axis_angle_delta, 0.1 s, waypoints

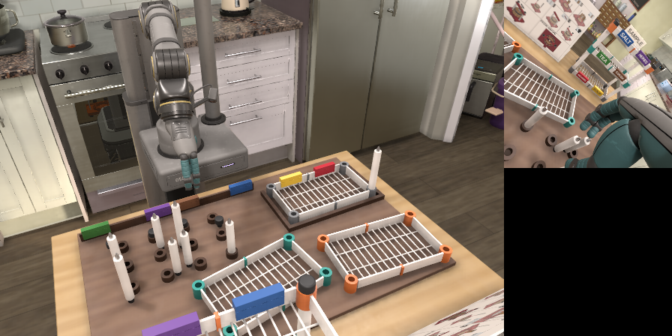R 533 -94 192, -1 0 -100, 97 -25 -1, 38, tips 13 14 104, 20 64 105, 5 65 105. Base. Camera 1175 -249 663, -75 33 -57, 43 90 -3

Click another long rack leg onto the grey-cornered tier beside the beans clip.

position: -0.2 -3.4 -1.5; rotation: -0.28 0.11 -0.95 1.2; gripper: 3.8; thumb: 0.0 0.0 0.0; index: 0.0 0.0 0.0; middle: 0.0 0.1 0.0
base: 0.0 0.0 0.1
